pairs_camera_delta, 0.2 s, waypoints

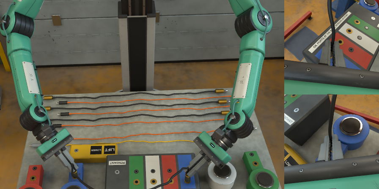R -225 239 1168, 61 79 0, -68 53 -51, 4. L 146 237 1103, -71 71 6, -55 -60 59, 5. Base. Camera 1108, 0 -68 -73

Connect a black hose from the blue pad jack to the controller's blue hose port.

R: position x=+1 y=+15 z=+16 rotation rx=+1.8 ry=-0.9 rz=+1.0 grip=+2 | L: position x=+0 y=+15 z=+18 rotation rx=+1.9 ry=+1.6 rz=-1.3 grip=+1 | base forward=+0 left=+0 turn_left=+0.0
